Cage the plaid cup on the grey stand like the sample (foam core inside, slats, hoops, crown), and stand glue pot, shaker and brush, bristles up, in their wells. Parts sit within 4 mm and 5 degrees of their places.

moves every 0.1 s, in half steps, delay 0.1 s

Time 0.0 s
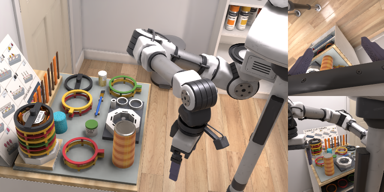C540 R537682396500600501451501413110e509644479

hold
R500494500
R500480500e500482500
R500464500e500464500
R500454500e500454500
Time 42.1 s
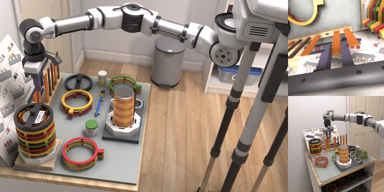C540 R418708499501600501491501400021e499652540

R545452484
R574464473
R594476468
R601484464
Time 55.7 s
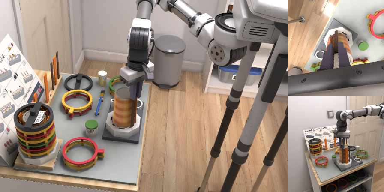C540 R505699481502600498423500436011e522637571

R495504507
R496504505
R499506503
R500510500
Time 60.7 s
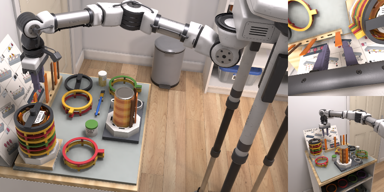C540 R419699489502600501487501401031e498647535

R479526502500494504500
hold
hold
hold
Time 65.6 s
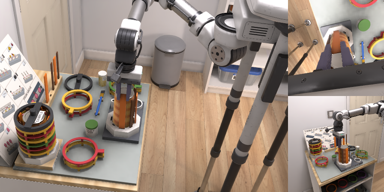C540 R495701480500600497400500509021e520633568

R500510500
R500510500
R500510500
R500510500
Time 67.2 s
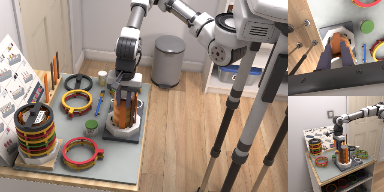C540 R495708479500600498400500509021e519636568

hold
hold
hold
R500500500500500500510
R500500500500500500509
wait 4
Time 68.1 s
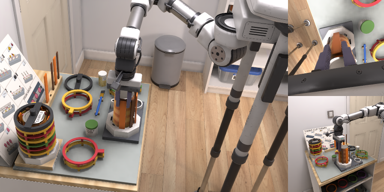C540 R495708479500600498400500509030e519636568

hold
R500486500
R500462500
R488450511500508500500
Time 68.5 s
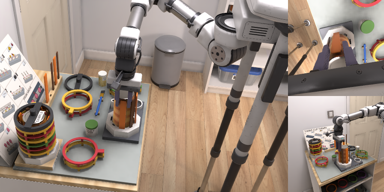C540 R495707479500600498400500509030e519635568

R472450523500518500491
R454462537500528500500
R441478543500534500500
R437490548500536500500
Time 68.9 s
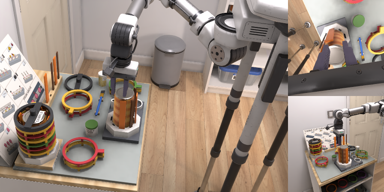C540 R490697484500600497402500521030e523631570

R436496551502538499500
R436500551502538499500
R436500551503538501500
R436502551501538502500
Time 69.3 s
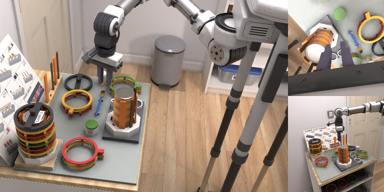C540 R476696495500600498412501547021e525630572

R437500548500538500500
R437502548500538500500
R435502549502538499500
R436502551502538499500
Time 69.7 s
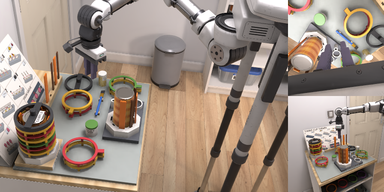C540 R462696505500600499429500570021e525631572

R438500550500538500500
R438500550501538502500
R436500551501538502500
R435502549502538499500
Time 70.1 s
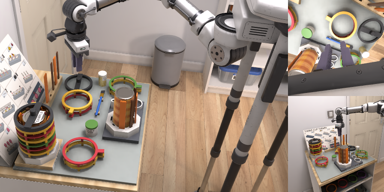C540 R449697516500600500451500587021e522632570

R437502548502538499500
R437502548500538500500
R438504550500538500500
R436510551500538500500
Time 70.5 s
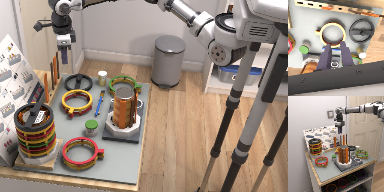C540 R435697527501600500478500598021e517634565

R435514549501538502500
R447524541501532502500
R463534528500522500500
R481530516500512500500
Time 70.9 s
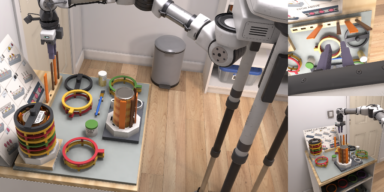C540 R423700537501600500505500600021e511639559

R492514506
hold
hold
R500502500
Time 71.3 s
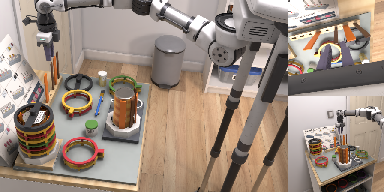C540 R420704539501600500510499599021e509642557

R500514500
R499526498
R499534498
R499536498
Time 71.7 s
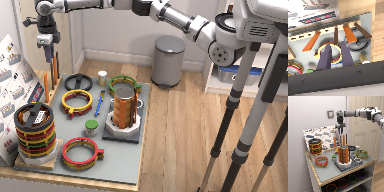C540 R420706539501600500510500600021e509644557

R498534501
R498528501
R499516498
hold
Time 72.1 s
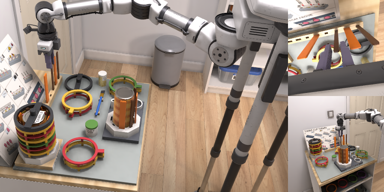C540 R420714539501600501510499600021e508647557

R500500500
R500500500500500500479
hold
R500500500
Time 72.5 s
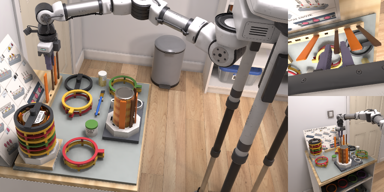C540 R420714539501600501510499600021e508647557

hold
hold
hold
R500496500
R500478500
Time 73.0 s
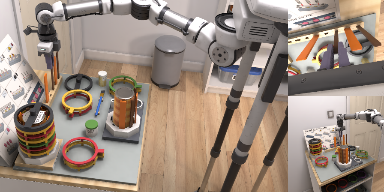C540 R420714539501600501510499600011e508647557

R500458500
R504446495500498500500
R514444488500494500500
R536450468500488500500
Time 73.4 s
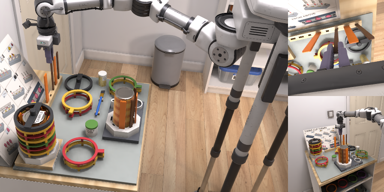C540 R420705538501600501509499600011e508644557

R557460449500480500500
R573472436501474497500
R579480430499472498500
R582486427499472498500
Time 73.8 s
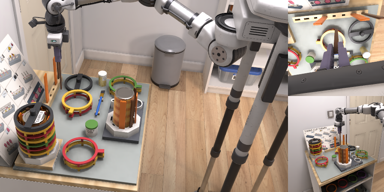C540 R433698527501600501493499600011e515636562

R582488427499472498500
R583490426499472498500
R583488424499470498500e510506515
R582488427499470498500e504514512
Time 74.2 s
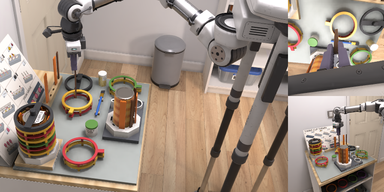C540 R450695511501600501473499596011e520630567

R580490428499472498500e502502504
R581490425499472498500
R581488425499472498500
R582492427501472497500
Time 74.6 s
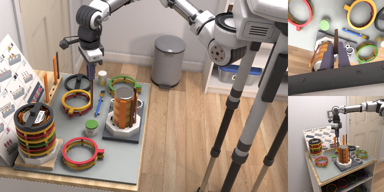C540 R467692495501600501453500588011e521630568

R577498431499472498500e479522486
R561518449499478498500e476542492
R543536469499486498500e482536496
R527538491
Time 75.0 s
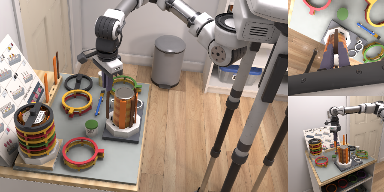C540 R482694483502600501438501579011e518633565

R519528506
R509514509
R504506503
hold
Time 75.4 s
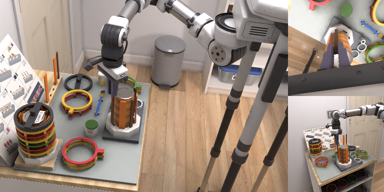C540 R485699483502600501437501578011e518636567

hold
hold
R502500504
R505502506
R505504506
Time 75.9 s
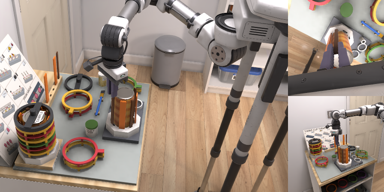C540 R485699483502600501437501578011e518636567

R505504506
R505504504500498500500
R502504504
R501506502
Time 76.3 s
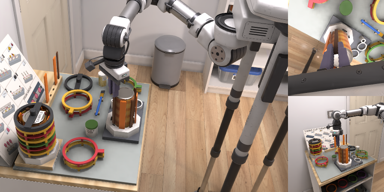C540 R486700484502600501437501578011e519637568

R500508500
R500510500
R500510500
R500510500
